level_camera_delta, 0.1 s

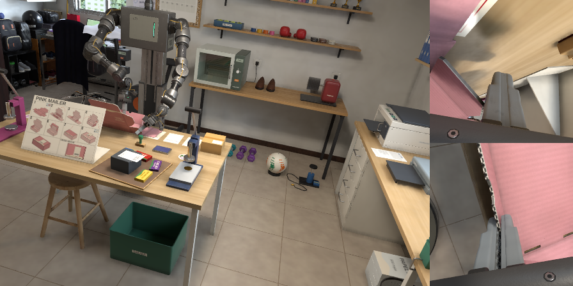R -527 858 2167, 8 91 -41, -25 -38 -89, 3. L -380 874 1896, -65 60 -46, 25 -41 -88, 0. Base. Camera 914, 5 42 90, 99 -13 0

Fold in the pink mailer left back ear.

R500500499501500500497 L495481537483536489501
